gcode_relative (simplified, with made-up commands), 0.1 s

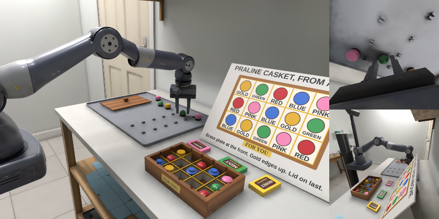R 751 -96 30, 14 10 -98, -64 77 -1, 37. Base. Camera 9 -754 393, 65 68 -34, 72 -69 1

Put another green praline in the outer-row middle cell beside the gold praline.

G4 P0
